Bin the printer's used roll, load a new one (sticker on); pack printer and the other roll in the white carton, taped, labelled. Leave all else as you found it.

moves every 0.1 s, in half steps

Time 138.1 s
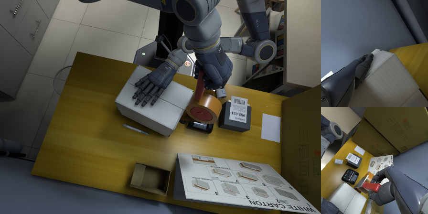C573 R537621309482598494590514458018t517531624i523564626m506564625r490543555l478542551e460593361 L501688325470589465556546569028t551395574i527357597m504346602r482355597l460377585e609663363

R488478501509504510500e526478505 Lr500503504
R486474499t502530488e528476504
R486472499509502510500e530482504 Ll500500499
R486474499e534482502 Ll500501500
R482476499506502508500e522482505 Lr500502503l500501500
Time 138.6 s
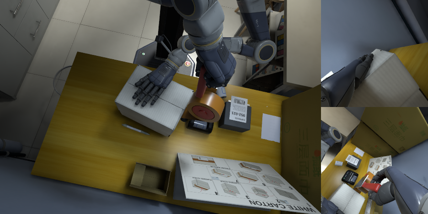C573 R536615308483599497590514458018t517531624i523564626m506564625r490543555l478542551e463590362 L501688325470589465556546569028t551395574i527357597m504347602r482355598l460377585e609663363

R462482504504504498500 Ll500500501
R440490509501504486500 Lr500502502
R425502512499502478500
R419512514499500476500t501530488e399548526 Lt500501501r500503503l500501500
R417520517499500474500e404558531 Lr500502502
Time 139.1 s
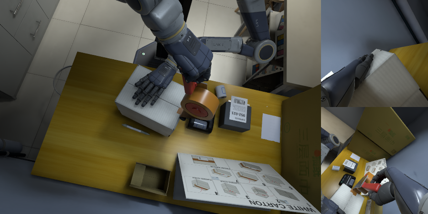C573 R523612309504600493590493457018t517531624i523564626m506564625r490543555l478542551e442597366 L501688325470589464556546569028t551395574i527357597m504347602r482355598l460377586e609663363

R417524519499500476500e408564541 Ll500500499
R423522524499500484500e428554540 Lr500501501
R433518528500500494500e442538541
R438520531502500500500e456528536 Lr500501500
R440524529502500500500e460532536 Lt501500500r500501500
